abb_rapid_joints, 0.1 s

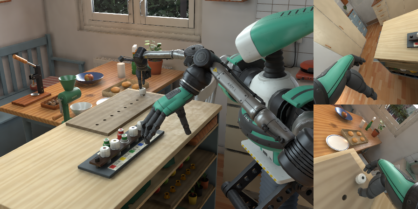R joints 113 76 -126 33 -107 68 -109, 328 -855 85, -1 -1 -100, -30 -95 1, 56, tips 15 11 124, 23 82 125, 6 82 125, -10 40 66, -22 39 59. L joints 109 58 -68 121 80 -98 60, 443 171 298, 0 0 -100, -100 0 0, 96, tips 15 12 123, 21 -106 124, 4 -106 125, -13 -107 122, -28 -104 102. Torso joints 261. Base. Camera 661 1039 747, -20 -90 -38, -97 22 -2
T_ROB_R: MoveAbsJ [112.6,75.7,-125.9,32.8,-106.6,67.8,-108.7], vmax, fine, tool0;
T_ROB_R: g_MoveTo 55.7;
T_ROB_R: Set_thumb [14.6,11.4,124.3];
T_ROB_R: Set_index [23.3,82.0,125.4];
T_ROB_R: Set_middle [6.4,82.3,125.3];
T_ROB_R: Set_ring [-10.0,40.3,65.7];
T_ROB_R: Set_little [-21.6,39.5,59.4];
T_ROB_L: MoveAbsJ [108.7,57.9,-67.7,121.4,79.7,-97.6,60.3], vmax, fine, tool0;
T_ROB_L: g_MoveTo 96.0;
T_ROB_L: Set_thumb [15.1,12.0,123.1];
T_ROB_L: Set_index [21.1,-105.7,124.2];
T_ROB_L: Set_middle [4.0,-106.2,125.3];
T_ROB_L: Set_ring [-12.5,-106.9,121.5];
T_ROB_L: Set_little [-28.1,-104.4,102.2];
Set_torso [261.2];
Set_base [0.0,0.0,0.0];

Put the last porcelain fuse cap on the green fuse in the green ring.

T_ROB_R: MoveAbsJ [112.2,75.6,-125.9,32.5,-106.4,67.6,-108.8], vmax, fine, tool0;
T_ROB_R: g_MoveTo 55.5;
T_ROB_R: Set_thumb [14.2,10.9,124.3];
T_ROB_R: Set_index [23.3,81.9,125.4];
T_ROB_R: Set_middle [6.4,82.5,125.3];
T_ROB_R: Set_ring [-10.1,40.2,65.2];
T_ROB_R: Set_little [-21.5,39.2,59.3];
